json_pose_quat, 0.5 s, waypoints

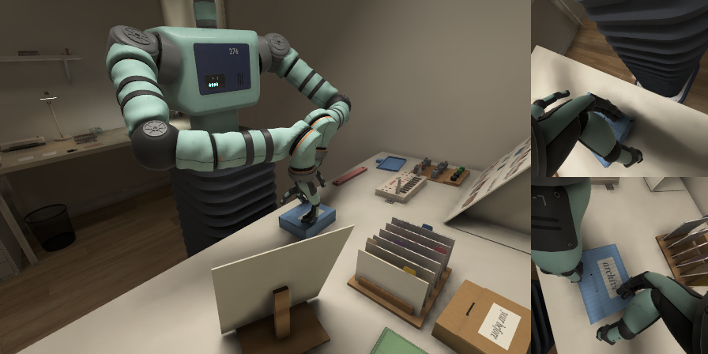R 371 -29 67, -57 -17 -80, 71 38 -59, 59, tips 12 3 104, 17 75 105, 4 74 105. L 339 93 61, 15 42 -89, 26 86 45, 60, tips 13 -3 104, 18 -76 105, 3 -75 105. Base. Camera 749 -455 422, -69 60 -41, 68 73 -6
{"right": {"position": [0.371, -0.029, 0.067], "rotation": [0.210, -0.504, -0.804, 0.235], "gripper": 0.059, "thumb": [0.012, 0.003, 0.104], "index": [0.017, 0.075, 0.105], "middle": [0.004, 0.074, 0.105]}, "left": {"position": [0.339, 0.093, 0.061], "rotation": [0.043, 0.146, 0.962, 0.225], "gripper": 0.060, "thumb": [0.013, -0.003, 0.104], "index": [0.018, -0.076, 0.105], "middle": [0.003, -0.075, 0.105]}, "base": [0.000, 0.000, 0.000]}

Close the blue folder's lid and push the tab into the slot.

{"right": {"position": [0.370, -0.029, 0.076], "rotation": [0.211, -0.503, -0.803, 0.238], "gripper": 0.062, "index": [0.018, 0.076, 0.105], "middle": [0.004, 0.078, 0.106]}, "left": {"position": [0.339, 0.095, 0.056], "rotation": [0.045, 0.148, 0.960, 0.232], "gripper": 0.063, "thumb": [0.013, -0.004, 0.104], "index": [0.019, -0.081, 0.105], "middle": [0.003, -0.076, 0.105]}}
